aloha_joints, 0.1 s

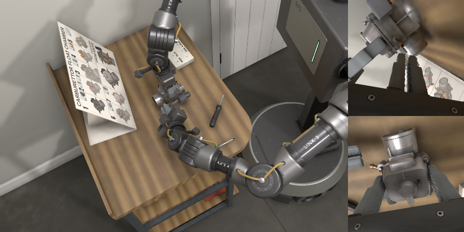R joints 104 10 -118 82 -66 17 -32, 582 -125 872, 0 0 -100, 23 -97 0, 67. L joints 63 21 -77 74 -31 20 93, 610 -48 856, 9 -93 -35, 73 30 -61, 5. Torso joints 672. Base. Camera 623 654 1989, -3 -50 -86, -96 26 -12
[1.103, 0.367, -1.341, 1.297, -0.543, 0.350, 1.624, 0.05, 1.814, 0.179, -2.065, 1.426, -1.160, 0.301, -0.556, 0.61, 0.672, 0.000, 0.000, 0.000]

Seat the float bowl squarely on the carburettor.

[1.103, 0.368, -1.341, 1.299, -0.543, 0.350, 1.624, 0.07, 1.819, 0.181, -2.062, 1.431, -1.163, 0.302, -0.554, 0.59, 0.673, 0.000, 0.000, 0.000]
